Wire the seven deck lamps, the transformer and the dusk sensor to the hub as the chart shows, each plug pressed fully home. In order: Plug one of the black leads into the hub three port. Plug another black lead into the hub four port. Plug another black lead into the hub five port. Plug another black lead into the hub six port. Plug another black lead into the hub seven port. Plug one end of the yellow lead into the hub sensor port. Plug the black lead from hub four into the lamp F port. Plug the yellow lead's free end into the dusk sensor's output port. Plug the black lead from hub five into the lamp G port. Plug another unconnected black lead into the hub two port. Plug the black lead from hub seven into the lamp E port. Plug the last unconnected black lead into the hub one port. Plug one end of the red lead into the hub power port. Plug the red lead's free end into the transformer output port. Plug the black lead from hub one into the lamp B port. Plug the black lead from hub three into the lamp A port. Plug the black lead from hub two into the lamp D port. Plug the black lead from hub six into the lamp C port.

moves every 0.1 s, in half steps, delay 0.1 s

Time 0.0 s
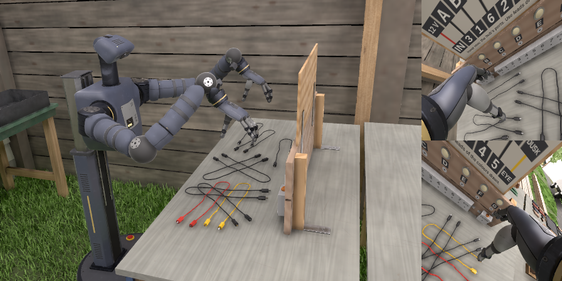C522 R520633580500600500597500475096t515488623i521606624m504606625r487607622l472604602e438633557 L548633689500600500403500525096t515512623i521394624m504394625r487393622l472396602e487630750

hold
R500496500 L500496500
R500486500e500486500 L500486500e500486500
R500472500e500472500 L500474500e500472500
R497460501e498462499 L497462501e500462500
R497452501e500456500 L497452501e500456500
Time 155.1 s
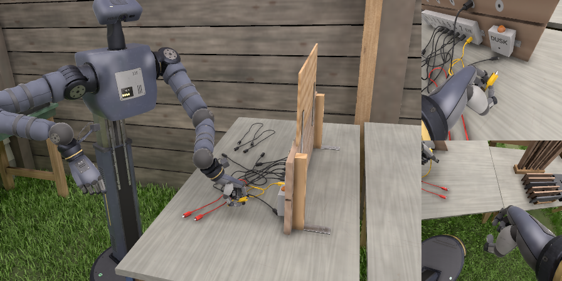C522 R401660543507591542559530425014t518527606i517567608m506543574r490540566l479539560e307595562 L517696558514590459416488446000t518461604i520449606m507456562r490457556l478458550e487639644

L496536495504508486500t500497499i500503499m500500505r500502504l501502504e484494484
L498524499t501488494i502513492e490496489
L500522500t503481488i504519486m500500501r500500501l500500501e491496492
L499524502t503481488i504519486m500500498r500499498l500499499e489498491
L500518500l500499498e492496493
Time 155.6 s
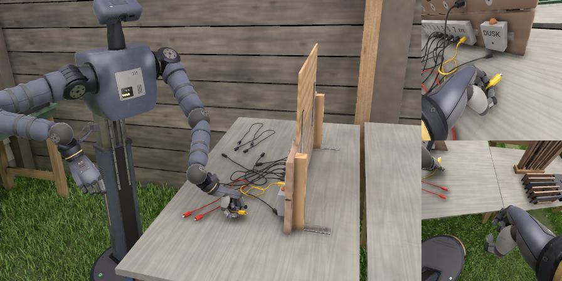C522 R401660543507591542559530425014t518527606i517567608m506543574r490540566l479539560e307595562 L517705557521590461412500452000t517461604i520449606m507456566r490459559l479460554e483637639

L500510500i505519485m500499498r500499498l500499498e497496493
Lt503481488r500499498
Lm500499499
Lm500500499
Lt504481487i505519485
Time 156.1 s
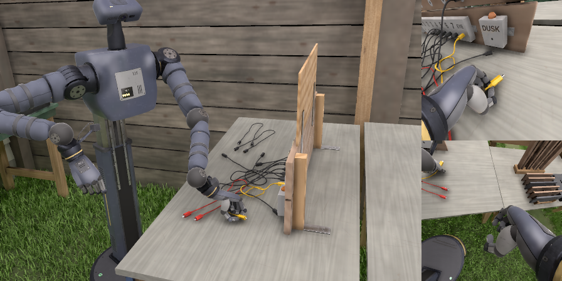C522 R401660543507591542559530425014t518527606i517567608m506543574r490540566l479539560e307595562 L516708557521590461412500452000t517459605i520451607m507455564r490457556l478458551e482637638

hold
hold
hold
Lt504480487
Lt503481487i504517485
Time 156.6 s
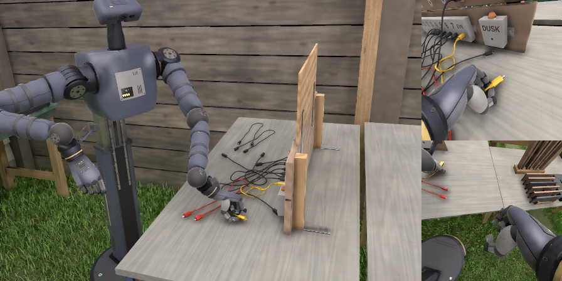C522 R401660543507591542559530425014t518527606i517567608m506543574r490540566l479539560e307595562 L516708557521590461412500452000t517460605i520451607m507455563r490457556l478458551e482637638

Lt502490495i502507492m500501503r500502502l500501501
Lt501506500i499489499m500501504r500501503l501502505
Lt500514500i498481500m499501510r500501506l501503506
Lt499518502i497481501r500501505l501502507
Lt499513502i498487501m500500507
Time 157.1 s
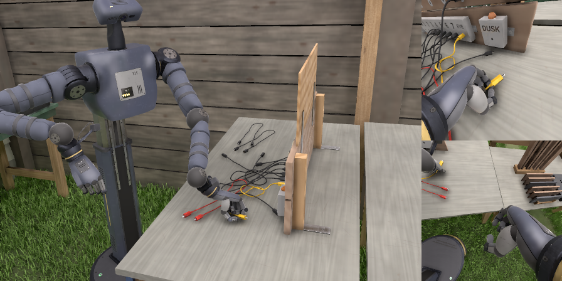C522 R401660543507591542559530425014t518527606i517567608m506543574r490540566l479539560e307595562 L517708557521590461412500452000t518463605i519442606m507456567r490458559l478460555e482637638

Lt500506501m500500503r500500502l500500502
Lt500502500r500500502l500499501
hold
Lr500500502
hold
Lr500501501
Lr500501501
L502496497500504500500t500498500i500501500
